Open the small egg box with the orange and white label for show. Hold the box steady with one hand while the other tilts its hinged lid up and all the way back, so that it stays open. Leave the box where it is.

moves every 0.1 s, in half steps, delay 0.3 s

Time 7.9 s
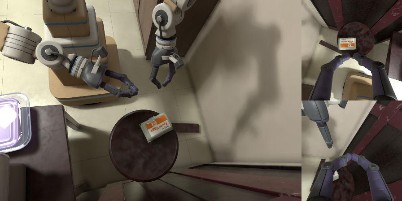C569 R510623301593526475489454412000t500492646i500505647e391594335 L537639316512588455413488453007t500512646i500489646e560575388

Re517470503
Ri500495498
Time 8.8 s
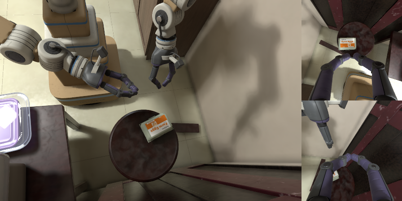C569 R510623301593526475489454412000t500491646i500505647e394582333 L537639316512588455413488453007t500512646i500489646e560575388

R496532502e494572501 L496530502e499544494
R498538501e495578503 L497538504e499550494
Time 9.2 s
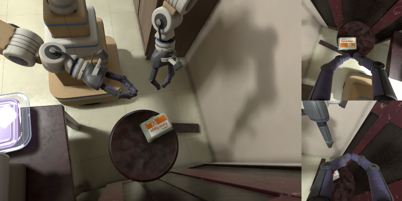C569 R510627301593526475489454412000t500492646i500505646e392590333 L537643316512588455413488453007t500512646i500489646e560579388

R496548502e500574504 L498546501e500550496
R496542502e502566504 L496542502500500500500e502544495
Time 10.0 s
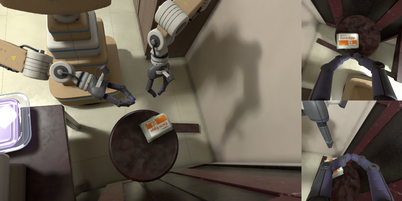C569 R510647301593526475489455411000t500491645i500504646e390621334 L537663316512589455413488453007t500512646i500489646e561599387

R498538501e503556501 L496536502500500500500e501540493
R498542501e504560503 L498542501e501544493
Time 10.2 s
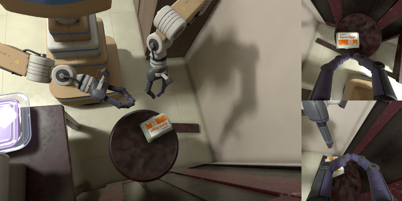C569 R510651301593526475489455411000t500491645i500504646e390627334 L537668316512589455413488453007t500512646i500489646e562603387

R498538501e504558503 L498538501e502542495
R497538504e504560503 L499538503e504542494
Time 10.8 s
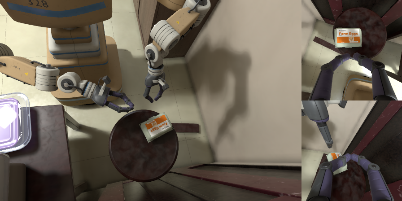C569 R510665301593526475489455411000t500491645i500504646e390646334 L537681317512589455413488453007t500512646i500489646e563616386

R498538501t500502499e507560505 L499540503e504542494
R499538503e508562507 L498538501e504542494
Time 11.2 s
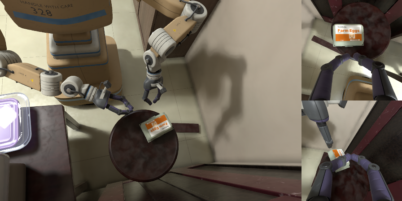C569 R510673301593526475489455411000t500491645i500504646e390659335 L537689316512589455413488453007t500512646i500489646e564624385

R497522504e508554507 L498522501e503532492
R499512503e512538510 L498510501e502522495
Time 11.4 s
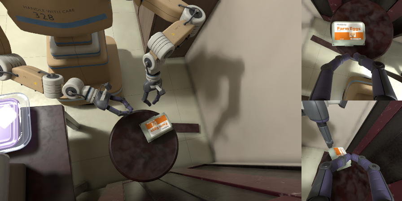C569 R510679301593526475489455411000t500491645i500504646e391666336 L537695316512589455413488453007t500512646i500489646e564629384

R498500501497500499500e511520512
hold
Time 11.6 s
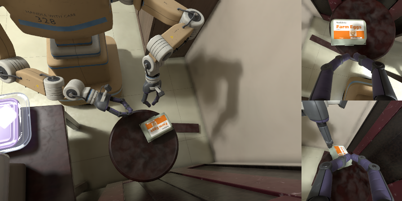C569 R510682301593526475489455411000t500491645i500505646e392672336 L537698316512589455413488453007t500512646i500489646e565632384

hold
hold
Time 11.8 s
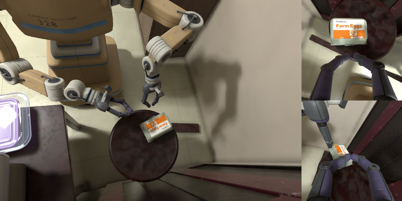C569 R510683301593526475489455411000t500491645i500505646e393677337 L537699316512589455413488453007t500512646i500489646e565635383

hold
R498498501476494506500
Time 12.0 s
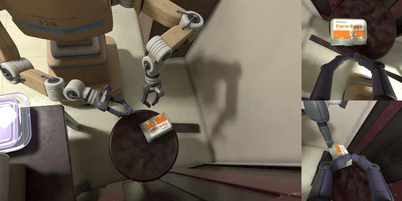C569 R510682301593526475489454412000t500491645i500505646e393678338 L537699316512589455413488453007t500512646i500489646e565635383

R498498501448486513500
R498498501423478521500
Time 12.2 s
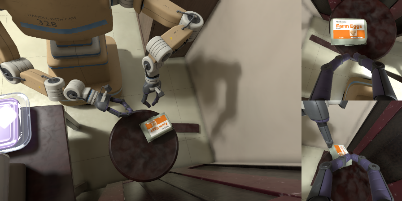C569 R510683301593526475489454412000t500491645i500505646e393678338 L537699316512589455413488453007t500512646i500489646e565635383

R496498502407474525500
R497498504401472526500
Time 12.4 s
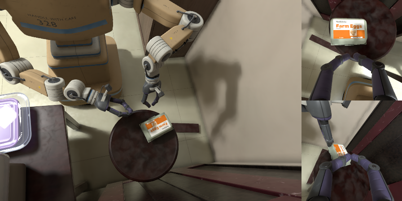C569 R510683301593526475493444417000t500491645i500505646e393678338 L537699316512589455413488453007t500512646i500489646e565635383

R498498501399472527500i500496499e489454465
R498496501399472527500
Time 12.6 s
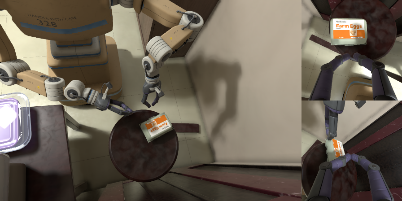C569 R510683301593526475505422438000t500491645i500505646e391675335 L537699316512589455413488453007t500512646i500489646e565635383

R498496501399472527500t500503499
R496498502401472526500
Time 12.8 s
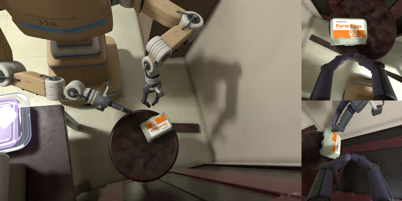C569 R510683301593526475518406471000t500491645i500505646e390672331 L537699316512589455413488453007t500512646i500489646e565635383

R496498502399472527500e502450479
R498498501397472528500
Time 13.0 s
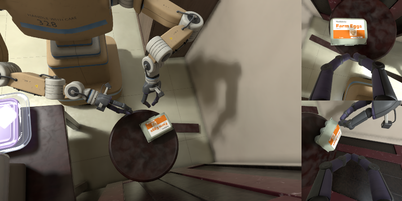C569 R510683301593526475527404501000t500491645i500504646e388666328 L537699316512589455413488453007t500512646i500489646e565635383

R498496501399472527500
R499496503397470528500
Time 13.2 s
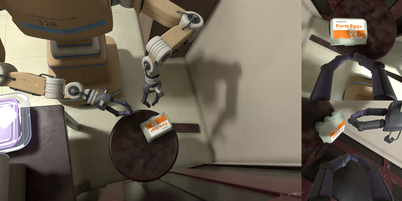C569 R510683301593526475535418546000t500491645i500504646e388662325 L537699316512589455413488453007t500512646i500489646e565635383

R499496503397470528500e517448494
R498498501399472527500
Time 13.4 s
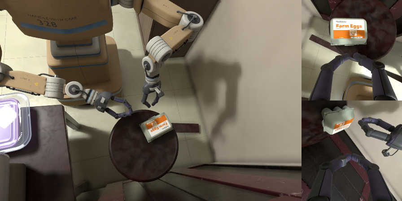C569 R510683301593526475536444575000t500491645i500504646e388656323 L537699316512589455413488453007t500512646i500489646e565635383

R498498501398472525500t500502499i500497498
R496498502399472527500e524452503
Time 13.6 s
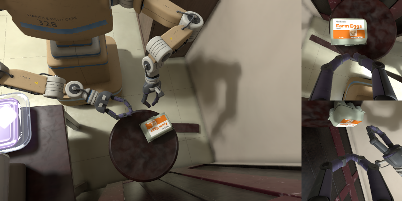C569 R510683301593526476530480593000t500491645i500504646e389651322 L537699316512589455413488453007t500512646i500489646e565635383

R496496502399472527500
R498496501399472527500e516478505
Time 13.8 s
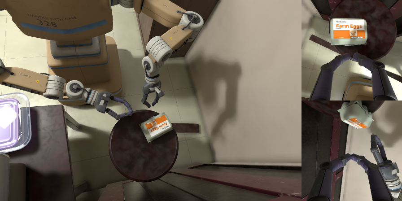C569 R510683301593526476520518596000t500491645i500504646e391646321 L537699316512589455413488453007t500512646i500489646e565635383

R498496501398472525500e504500503
R499498503397472526500e501508502
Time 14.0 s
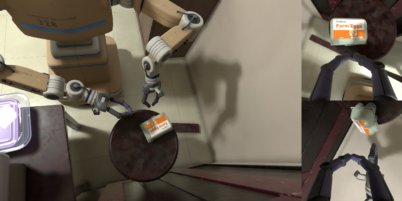C569 R510683301593526476507554584000t500491645i500504646e393641322 L537699316512589455413488453007t500512646i500489646e565635383

R499498503397472528500e504502503
R499496503397472528500e501506502
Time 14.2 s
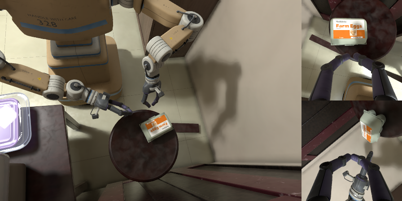C569 R510683301593526476493580559000t500491645i500504646e394637322 L537699316512589455413488453007t500512646i500489646e565635383

R496496502401472526500e503504501
R496498502413476522500e503506501
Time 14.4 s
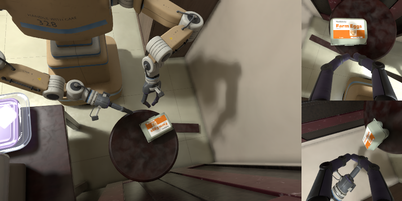C569 R510683301593526475480595525000t500491645i500504646e394637322 L537699316512589455413488453007t500512646i500489646e565635383

R498498501422478520500e505504502
R498496501432482517500e505504502
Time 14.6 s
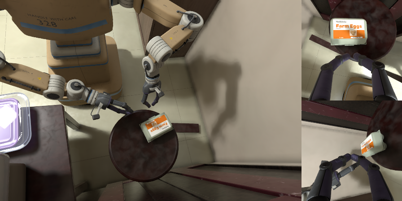C569 R510683301593526475470594487000t500491645i500504646e394637322 L537699316512589455413488453007t500512646i500489646e565635383

R498496501437482517500e501502502
R497496504443484516500e503502501
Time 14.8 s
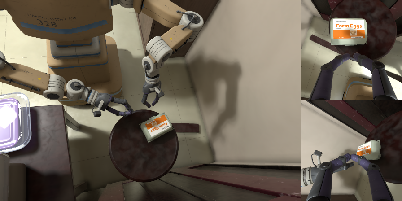C569 R510683301593526475465583456000t500491645i500504646e394637322 L537699316512589455413488453007t500512646i500489646e565635383

R498496501448486513500e504502503
R498496501452486511500e504502503
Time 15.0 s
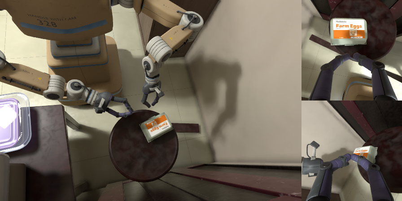C569 R510683301593526475464567435000t500491645i500504646e395637322 L537699316512589455413488453007t500512646i500489646e565635383

R498498501458488510500
R496498502463490510500
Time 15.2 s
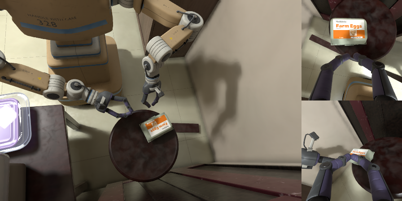C569 R510683301593526475465550421000t500491645i500504646e394637322 L537699316512589455413488453007t500512646i500489646e565635383

R498494501471492508500
R498496501482496505500
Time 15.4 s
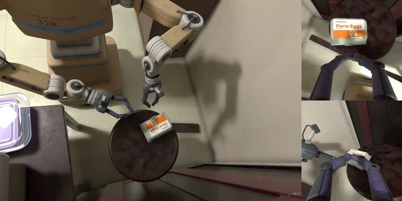C569 R510683301593526475467535412000t500491645i500504646e395637322 L537699316512589455413488453007t500512646i500489646e565635383

hold
hold
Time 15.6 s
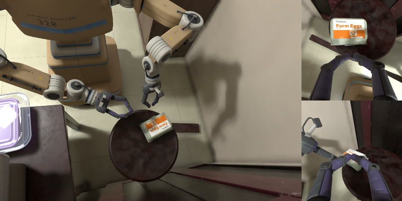C569 R510683301593526475469522407000t500491645i500504646e396635323 L537699316512589455413488453007t500512646i500489646e565635383

R497496504
hold
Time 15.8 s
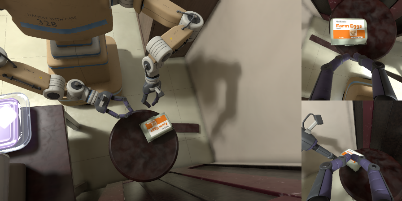C569 R510683301593526475470516406000t500491645i500504646e396634323 L537699316512589455413488453007t500512646i500489646e565635383

hold
R498496501
hold
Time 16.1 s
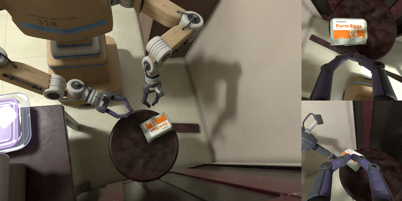C569 R510683301593526475470517406000t500491645i500504646e396634323 L537699316512589455413488453007t500512646i500489646e565635383

R498494501e499506498 L498494501e501498497
Re497508495 Le501498497
Re496508493 Le503498496
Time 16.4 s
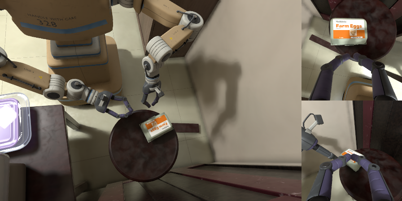C569 R510683301593526475470517406000t500491645i500504646e396634323 L537699316512589455413488453007t500512646i500489646e565635383

Re498508492 Le503498496
Re495510491 Le501500497
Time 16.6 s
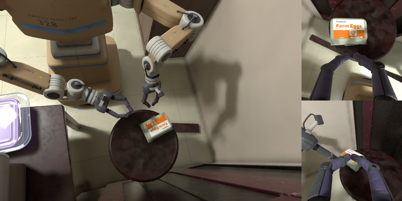C569 R510683301593526475470517406000t500491645i500504646e396634323 L537699316512589455413488453007t500512646i500489646e565634383

Re495510491 L499492503e501500497
Re495512489 L496494502499500498500e501500497
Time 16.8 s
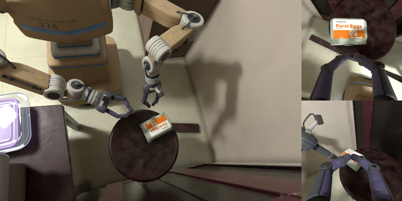C569 R510683301593526475470517406000t500491645i500504646e396635322 L537699316512589455413488453007t500512646i500489646e565634383

R499494503e495514489 Le500502496
Re495514489 L498494501e499504498
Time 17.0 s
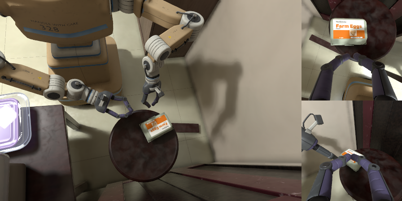C569 R510683301593526475470517406000t500491645i500504646e395635321 L537699316512589455413488453007t500512646i500489646e566634383

Re495516491 Le498504501
Re495518491 Le498506501
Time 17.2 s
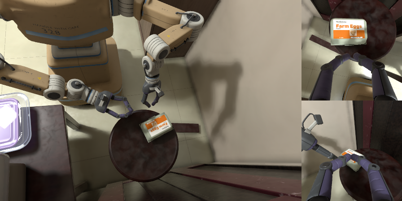C569 R510683301593526475470517406000t500491645i500504646e394636320 L536699316512588455413488453007t500512646i500489646e566634383

Re495518491 Le496506502
R498498501e496518493 Le496508502
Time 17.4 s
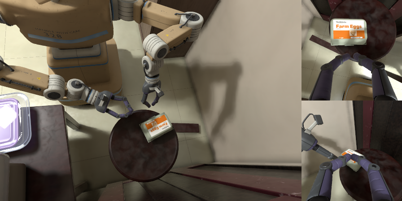C569 R510683301593526475470517406000t500491645i500504646e394638319 L537699316512588455413488453007t500512646i500489646e566634383

Re496516493 L498498501e496508502
Re497516495 Le496508500
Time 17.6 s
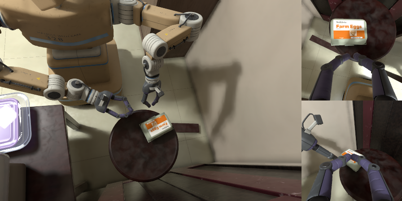C569 R510682301593526475470517406000t500491645i500504646e393639318 L537699316512588455413488453007t500512646i500489646e565634383

R497496504e497514495 Le497508499
Re500514496 Le497508499
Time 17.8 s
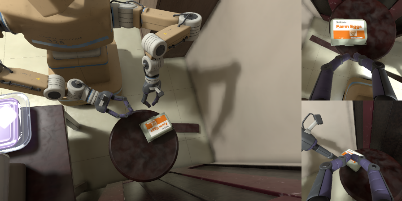C569 R510682301593526475470517406000t500491645i500504646e392640317 L537699316512588455413488453007t500512646i500489646e565635384

R498498501 L498498501
Re501512497 L498500501e498508496
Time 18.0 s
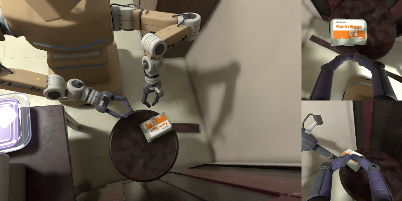C569 R510682301593526475470517406000t500491645i500504646e392642316 L537699316512588455413488453007t500512646i500489646e565636384

Le501506497
hold
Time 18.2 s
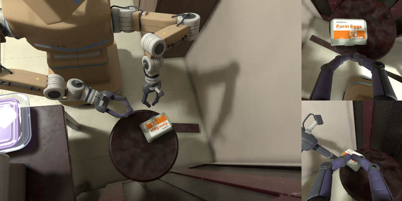C569 R510683301593526475470517406000t500491645i500504646e391642316 L537699316512588455413488453007t500512646i500489646e564636384

hold
hold
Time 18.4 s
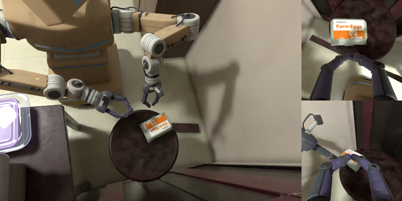C569 R510683301593526475470517406000t500491645i500504646e391643316 L537699316512588455413488453007t500512646i500489646e564636385

hold
hold
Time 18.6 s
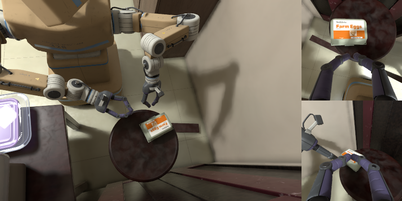C569 R510682301593526475470517406000t500491645i500504646e391643316 L537699316512588455413488453007t500512646i500489646e564637385

R499498503e501520493
Re495530487
R498500501e494532488
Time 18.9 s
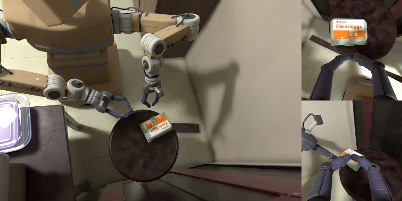C569 R510683301593526475470517406000t500491645i500504646e391643316 L537699316512588455413488453007t500512646i500489646e564637385

R502508499e501528493 L498498501
R505524497502500499500 L498504501e497496499
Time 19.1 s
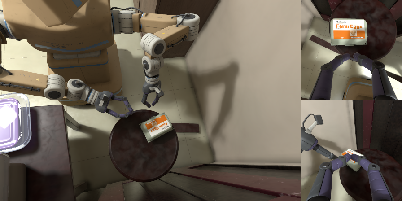C569 R510683301593526475470517406000t500491645i500504646e391644315 L537699316512588455413488453007t500512646i500489646e564637385

R509536495 L499504498e496492500
R511546495503500496500 L499504498
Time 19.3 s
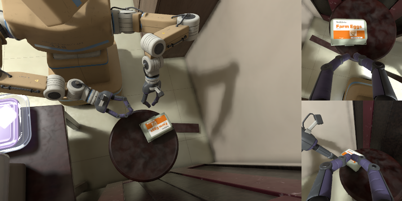C569 R510683301593526475470517406000t500491645i500504646e390647314 L537699316512588455413488453007t500512646i500489646e564637385

R514552493 L501506497
R516558492503500496500 L501510497
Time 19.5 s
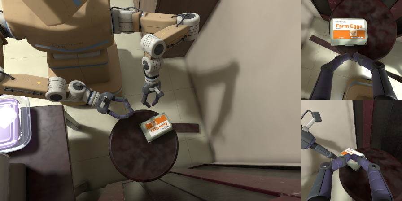C569 R511686300593526475470517406000t500491645i500504646e391650314 L537700316512588455413488453007t500512646i500489646e564636385

R516560492 L499508498
R516558492501500497500 L498506496
